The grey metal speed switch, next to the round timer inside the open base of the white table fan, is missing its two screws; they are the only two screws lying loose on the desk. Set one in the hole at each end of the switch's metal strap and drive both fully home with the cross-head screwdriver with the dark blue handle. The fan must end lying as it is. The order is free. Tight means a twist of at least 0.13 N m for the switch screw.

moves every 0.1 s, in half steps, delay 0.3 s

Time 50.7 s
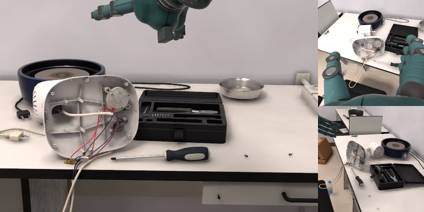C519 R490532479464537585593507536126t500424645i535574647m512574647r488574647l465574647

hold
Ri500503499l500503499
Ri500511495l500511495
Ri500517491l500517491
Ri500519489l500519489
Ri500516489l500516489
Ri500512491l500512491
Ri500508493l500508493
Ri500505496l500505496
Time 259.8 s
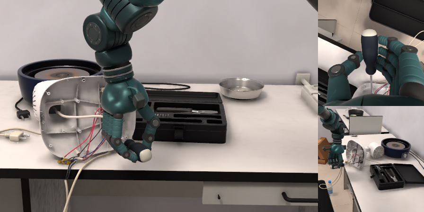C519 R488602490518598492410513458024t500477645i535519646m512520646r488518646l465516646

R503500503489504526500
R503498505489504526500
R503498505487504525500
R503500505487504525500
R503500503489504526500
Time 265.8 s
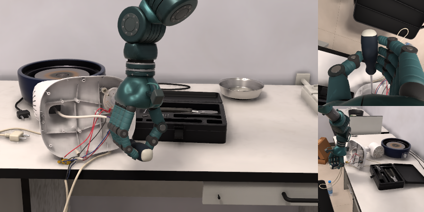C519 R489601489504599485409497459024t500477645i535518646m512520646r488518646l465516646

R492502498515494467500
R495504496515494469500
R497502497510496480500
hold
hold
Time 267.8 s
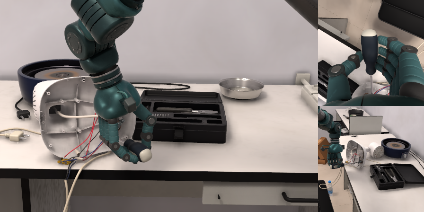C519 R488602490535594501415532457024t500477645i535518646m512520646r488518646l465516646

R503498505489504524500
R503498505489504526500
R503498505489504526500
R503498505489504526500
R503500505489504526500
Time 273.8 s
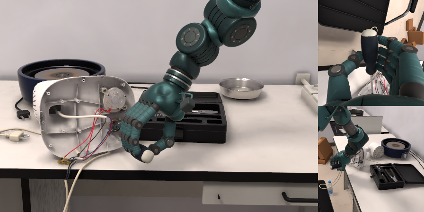C519 R490602490458584466419448472024t500477645i535518646m512519646r488518646l465516646

R494498498515494467500
R494498498515494467500
R495498496515494467500
R495498496515494467500
R493500496515494467500
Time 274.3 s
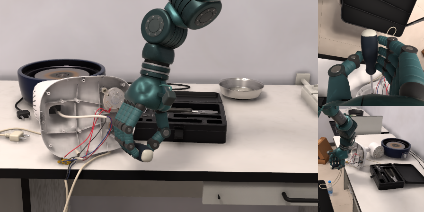C519 R489602490486596478410478463024t500477645i535518646m512519646r488518646l465516646

R495502496515494467500
R495502496515494467500
R494502498517494467500
R492502498517494467500
R495502496515496469500
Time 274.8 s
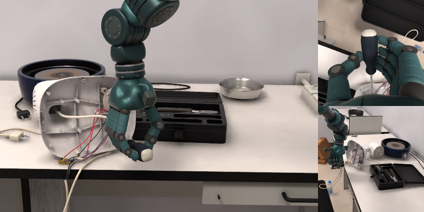C519 R489601489518598492410513458024t500477645i535518646m512519646r488518646l465516646

R497502497510496480500
R499502498505498491500
R500502500
hold
hold
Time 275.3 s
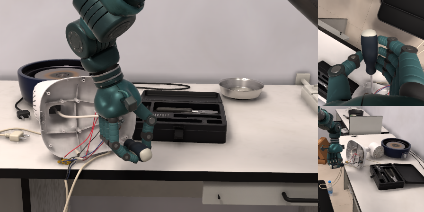C519 R488602489535594501415532457024t500477645i535518646m512519646r488518646l465516646

hold
R499498502
hold
R499498502
R499498502
hold
R499500502
hold
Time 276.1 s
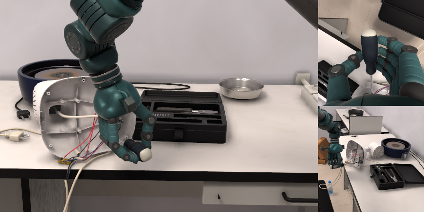C519 R488602489535594501416532457024t500477645i535518646m512519646r488518646l465516646

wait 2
R499500502
R499500504499500502500
R501500502495502509500
R503498503493504519500
R505498505489504524500
R503498505489504524500
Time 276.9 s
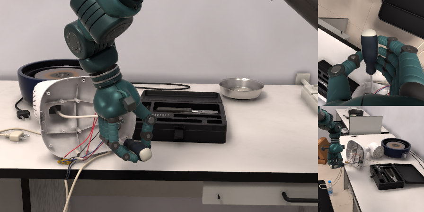C519 R488602490533594500415530457024t500477645i535518646m512519646r488518646l465516646

R503498505489504524500
R503500503489504526500
R505498505487504525500
R505500505487504525500
R503500503489504526500
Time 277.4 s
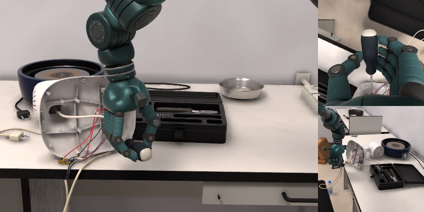C519 R488602490516598491410511458024t500477645i535518646m512519646r488518646l465516646

R503500503489504526500
R503498503489504526500
R503500503487504525500
R505500504487504523500
R505500504489504524500
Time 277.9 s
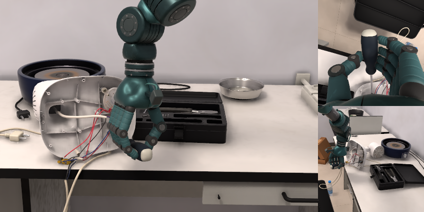C519 R489602490494598482409487461024t500477645i535518646m512519646r488518646l465516646

R503500503489504526500
R503502503489504526500
R505502504487504525500
R503502503489504524500
R503502503489504524500
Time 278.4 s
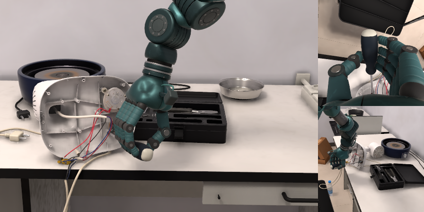C519 R490602491473592473413464467024t500477645i535518646m512519646r488518646l465516646

R503502503489504524500
R505502504487504525500
R503502503489504526500
R503502503489504526500
R503504503489504524500
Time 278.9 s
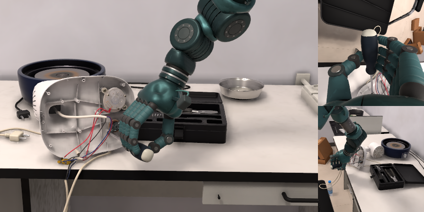C519 R490602491454582466421444474024t500477645i535518646m512519646r488518646l465516646

R503504503489504524500
R503504503489504526500
R501502502487504525500
R503504503487504525500
R503504503489504526500
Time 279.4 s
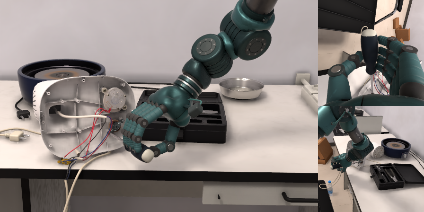C519 R491603491435565460436425483024t500477645i535518646m512519646r488518646l465516646

R501504502489504526500
R501504502489504524500
R501504502489504524500
R501504502489504526500
R501504502489504526500
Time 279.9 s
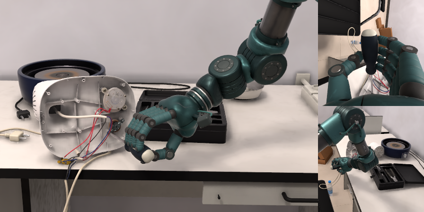C519 R491603491423547457451413493024t500477645i535518646m512519646r488518646l465516646

R501506502489504526500
R502504501489504524500
hold
R499502502496502507500
hold
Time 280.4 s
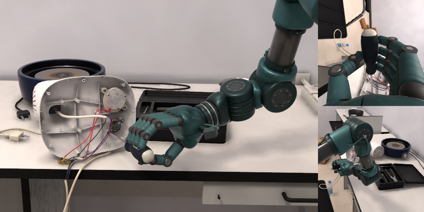C519 R491604491414526456470405503024t500477645i535518646m512519646r488518646l465516646

hold
hold
R501498498
R501498496
hold
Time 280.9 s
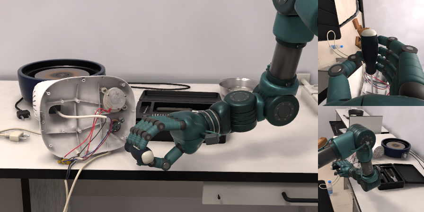C519 R491604491412521457475403505024t500477645i535518646m512519646r488518646l465516646

R501500498501498498500
R501498498506496487500
R499494498511496474500
R498492499515496469500
R498494499515494467500
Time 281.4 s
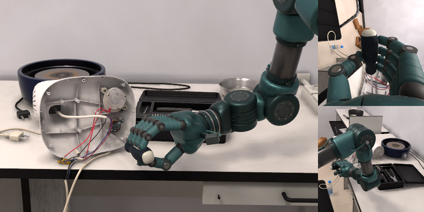C519 R492604491413524456471404504024t500477645i535518646m512519646r488518646l465516646

R498496499515494467500
R496494499515494467500
R496494499515494467500
R496494501515494467500
R496494501517496467500
